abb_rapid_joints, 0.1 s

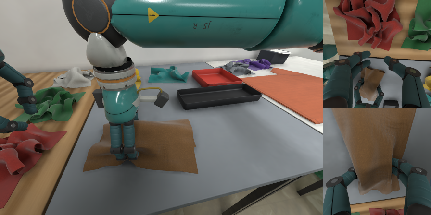R joints 72 25 -70 98 -113 91 95, 377 15 17, -1 0 -100, -98 18 1, 60, tips 0 -41 146, 12 36 147, -12 37 147. L joints 89 68 -86 116 -90 74 67, 404 206 104, -1 0 -100, 100 0 -1, 30, tips 0 24 145, 12 -23 147, -12 -23 147. Torso joints 481. Base. Head -12 38. Camera 193 -18 248, 77 -17 -61, -21 -98 0
T_ROB_R: MoveAbsJ [71.7,24.6,-69.9,97.7,-113.0,91.1,94.8], vmax, fine, tool0;
T_ROB_R: g_MoveTo 60.2;
T_ROB_R: Set_thumb [0.0,-40.9,145.7];
T_ROB_R: Set_index [11.5,36.0,146.6];
T_ROB_R: Set_middle [-11.5,36.9,146.6];
T_ROB_L: MoveAbsJ [89.0,67.6,-86.4,115.7,-89.8,73.7,66.7], vmax, fine, tool0;
T_ROB_L: g_MoveTo 29.8;
T_ROB_L: Set_thumb [0.0,24.2,145.2];
T_ROB_L: Set_index [11.5,-22.8,146.9];
T_ROB_L: Set_middle [-11.5,-22.7,146.5];
Set_torso [480.7];
Set_base [0.0,0.0,0.0];
Set_head [-12.1,37.9];

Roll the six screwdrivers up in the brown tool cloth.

T_ROB_R: MoveAbsJ [71.6,24.5,-70.1,98.2,-113.3,91.2,95.5], vmax, fine, tool0;
T_ROB_R: g_MoveTo 51.0;
T_ROB_R: Set_thumb [0.0,-34.9,144.7];
T_ROB_R: Set_index [11.5,30.0,145.6];
T_ROB_R: Set_middle [-11.5,29.9,145.6];
T_ROB_L: g_MoveTo 30.1;
T_ROB_L: Set_thumb [0.0,24.4,145.4];
T_ROB_L: Set_index [11.5,-22.8,146.1];
T_ROB_L: Set_middle [-11.5,-23.2,146.5];
Set_base [-0.1,0.2,0.0];
